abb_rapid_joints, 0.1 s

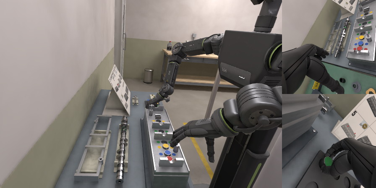R joints 59 68 -123 103 -12 -39 118, 380 -358 881, 0 0 -100, 99 -13 0, 22, tips 13 22 104, 20 56 106, 6 58 105, -8 34 54, -18 33 48. L joints 105 83 -117 114 102 -43 -25, 453 313 1152, 0 0 -100, -67 74 0, 81, tips 13 10 103, 18 -89 104, 3 -90 105, -11 -90 102, -24 -88 86. Torso joints 928. Base. Camera 679 625 1454, -19 -90 -40, -98 18 8
T_ROB_R: MoveAbsJ [58.9,67.5,-122.8,102.8,-11.9,-38.8,118.2], vmax, fine, tool0;
T_ROB_R: g_MoveTo 22.1;
T_ROB_R: Set_thumb [12.8,22.3,104.3];
T_ROB_R: Set_index [19.8,55.7,105.6];
T_ROB_R: Set_middle [5.6,58.2,105.4];
T_ROB_R: Set_ring [-8.2,33.6,53.7];
T_ROB_R: Set_little [-17.6,32.8,48.3];
T_ROB_L: MoveAbsJ [104.9,83.0,-117.2,113.5,101.8,-43.1,-25.5], vmax, fine, tool0;
T_ROB_L: g_MoveTo 80.6;
T_ROB_L: Set_thumb [12.7,10.3,103.3];
T_ROB_L: Set_index [17.7,-89.0,104.3];
T_ROB_L: Set_middle [3.3,-89.5,105.2];
T_ROB_L: Set_ring [-10.5,-90.1,102.1];
T_ROB_L: Set_little [-23.7,-87.9,85.7];
Set_torso [928.5];
Set_base [0.0,0.0,0.0];

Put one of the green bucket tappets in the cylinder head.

T_ROB_R: MoveAbsJ [63.1,71.8,-123.3,108.8,-7.3,-39.8,112.1], vmax, fine, tool0;
T_ROB_R: g_MoveTo 7.2;
T_ROB_R: Set_thumb [13.5,27.7,102.9];
T_ROB_R: Set_index [19.3,52.9,104.9];
T_ROB_R: Set_middle [5.6,55.6,104.5];
T_ROB_R: Set_ring [-8.2,33.6,51.7];
T_ROB_R: Set_little [-17.1,32.8,47.9];
T_ROB_L: MoveAbsJ [104.9,83.1,-117.2,113.6,101.7,-43.1,-25.5], vmax, fine, tool0;
Set_base [-0.1,0.1,0.0];
